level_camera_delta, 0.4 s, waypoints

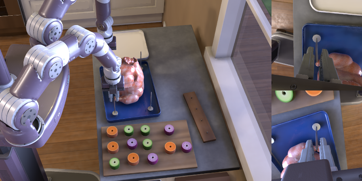R -97 1264 1044, 0 100 0, -100 0 -5, 16. L -141 1272 1307, 0 100 0, 100 0 5, 16. Base. Camera 2195, 0 76 65, 100 0 0

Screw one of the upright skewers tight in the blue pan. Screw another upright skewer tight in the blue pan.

R500500499501411499500 L500500499501412499500 B500500500
